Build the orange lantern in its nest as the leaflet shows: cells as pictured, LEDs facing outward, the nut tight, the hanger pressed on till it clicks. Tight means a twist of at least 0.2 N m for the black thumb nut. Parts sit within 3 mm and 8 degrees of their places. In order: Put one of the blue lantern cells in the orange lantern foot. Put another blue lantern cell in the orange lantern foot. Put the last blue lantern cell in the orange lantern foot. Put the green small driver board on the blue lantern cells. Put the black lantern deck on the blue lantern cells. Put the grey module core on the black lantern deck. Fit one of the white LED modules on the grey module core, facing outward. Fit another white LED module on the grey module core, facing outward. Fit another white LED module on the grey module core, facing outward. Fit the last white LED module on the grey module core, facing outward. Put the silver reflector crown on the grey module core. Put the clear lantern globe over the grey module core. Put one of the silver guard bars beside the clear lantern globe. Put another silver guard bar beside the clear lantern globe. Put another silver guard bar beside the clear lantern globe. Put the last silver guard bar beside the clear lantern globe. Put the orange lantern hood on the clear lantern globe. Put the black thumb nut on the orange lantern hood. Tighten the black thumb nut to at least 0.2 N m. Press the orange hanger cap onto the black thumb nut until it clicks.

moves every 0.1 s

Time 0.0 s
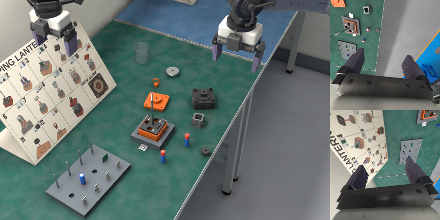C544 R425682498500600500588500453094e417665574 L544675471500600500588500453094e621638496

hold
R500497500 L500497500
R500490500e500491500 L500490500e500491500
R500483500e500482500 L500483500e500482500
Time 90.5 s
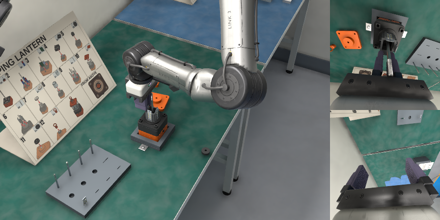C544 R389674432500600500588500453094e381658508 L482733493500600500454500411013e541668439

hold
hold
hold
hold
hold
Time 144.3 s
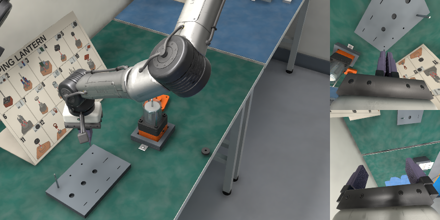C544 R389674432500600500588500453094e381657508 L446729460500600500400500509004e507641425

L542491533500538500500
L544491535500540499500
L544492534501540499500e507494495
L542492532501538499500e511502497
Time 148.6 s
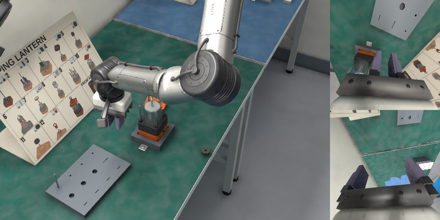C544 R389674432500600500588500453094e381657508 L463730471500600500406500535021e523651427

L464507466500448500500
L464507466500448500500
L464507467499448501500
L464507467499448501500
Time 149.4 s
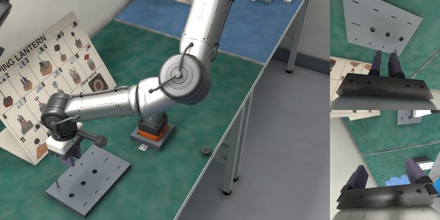C544 R389674432500600500588500453094e381657508 L433736441500600501462501407021e509661438

L479505482499471500500
L486507487500481500500
L492508493500489500500
L497506497
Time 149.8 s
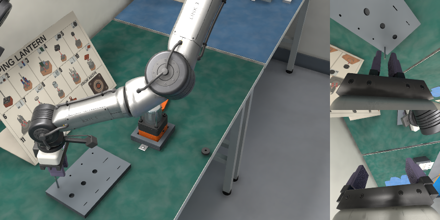C544 R389674432500600500588500453094e381657508 L427738436500600501491501400021e502662443

L499501499499499501500
hold
L500500500
L499502501
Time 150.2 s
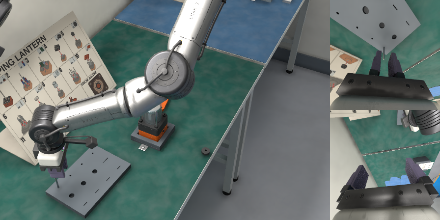C544 R389674432500600500588500453094e381657508 L427739435500600500494500400021e502662443

L499508501
L500514500
L500517500
L500515500
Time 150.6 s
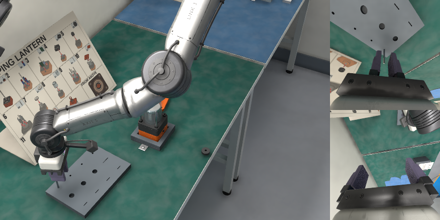C544 R389674432500600500588500453094e381657508 L426744435500600500494500400021e500663446

L500510500
hold
hold
L500499500500500499480
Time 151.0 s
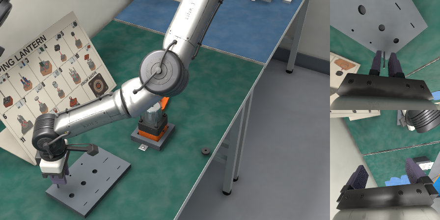C544 R389674432500600500588500453094e381657508 L426746435500600500494500400021e499664447

hold
L499500500500500500500
hold
L500500500
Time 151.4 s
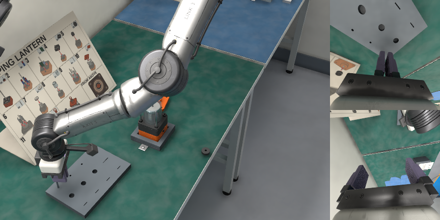C544 R389674432500600500588500453094e381657508 L426746435500600500494500400006e498664447

hold
hold
hold
R500499500 L500501500
R500495500e500495500 Le496494503
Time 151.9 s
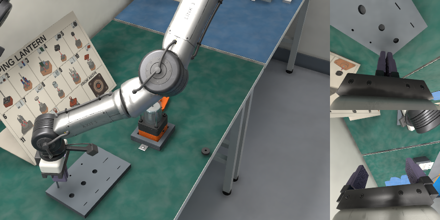C544 R389674432500600500588500453094e381657508 L426746435500600500494500400004e498664447

R500489500e500489500 Le493490506
R500486500e500485500 Le491488510
R500486500e500485500 Le492489511
R500488500e500487500 L500500500e492490509
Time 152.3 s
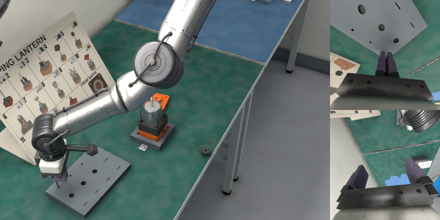C544 R389669432500600500588500453094e381652508 L426746435500600500494500400004e495659451

R500491500e500491500 Le495493506
hold
hold
hold
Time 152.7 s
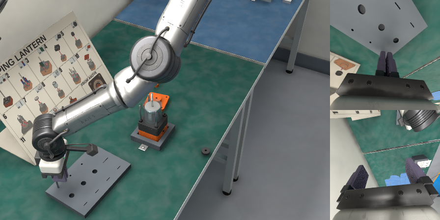C544 R389667432500600500588500453094e381650508 L426746435500600500494500400004e494658452

hold
R500500500 L500492500
L500482500
L500469500
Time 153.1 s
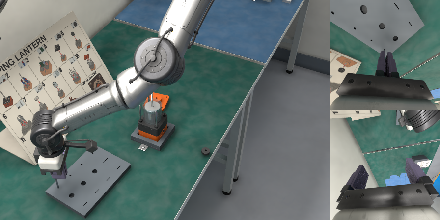C544 R389667432500600500588500453094e381650508 L426742435500600500494500400004e496657450

L503462502
L517462511500498500500
L532467523500495500500
L542473530500494499500e548500481
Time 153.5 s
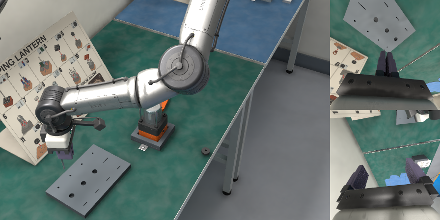C544 R389667432500600500588500453094e381650508 L432728440500600499497499400004e510655440

L542477532501494499500
L542479531501494500500
L543480531501494500500
L543480531501494499500
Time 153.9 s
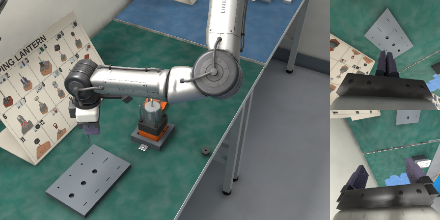C544 R389667432500600500588500453094e381650508 L452717455500600499506500400004e528656436

L542480531501495499500
L542479532500495499500
L543479532500494500500e532500501
L542480532500494500500
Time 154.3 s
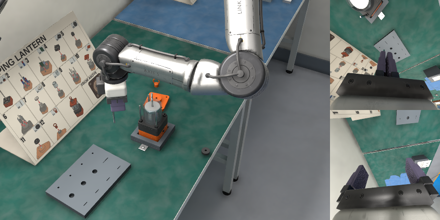C544 R389667432500600500588500453094e381650508 L467710466500600499513499401004e543657436

L542480531501494499500
L542480531501494499500
L543481532500494499500
L543484532500494500500
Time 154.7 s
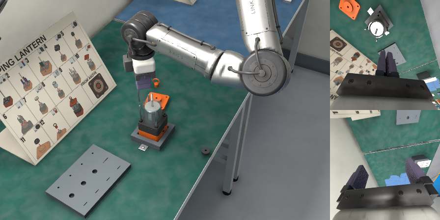C544 R389667432500600500588500453094e381650508 L484701479500600500521500402004e555658439

L542489532500494500500
L539502529500495500500
L533517524500496499500e528503515
L520533515501497499500e520503512
